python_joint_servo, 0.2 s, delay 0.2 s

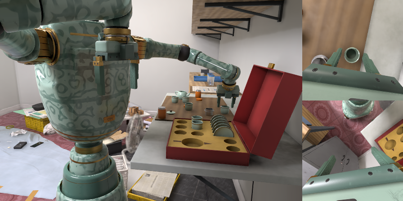R joints 111 43 -82 124 -116 121 -139, 384 -156 260, 0 0 -100, 0 100 0, 110. L joints 86 78 -96 82 101 -102 -21, 403 627 59, -19 36 -91, 88 48 1, 64. Torso joints 289. Base. Camera 823 -562 362, -61 76 -23, 78 63 1
right.servo_j([1.936, 0.753, -1.437, 2.170, -2.022, 2.118, -2.423])
right.gripper.move(0.110)
left.servo_j([1.509, 1.362, -1.680, 1.426, 1.766, -1.773, -0.375])
left.gripper.move(0.064)
torso.move(0.289)
base.move(0.000, 0.000, 0.000)

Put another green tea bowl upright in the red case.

right.servo_j([1.935, 0.752, -1.438, 2.169, -2.022, 2.118, -2.423])
left.servo_j([1.475, 1.356, -1.685, 1.418, 1.733, -1.707, -0.396])
left.gripper.move(0.035)
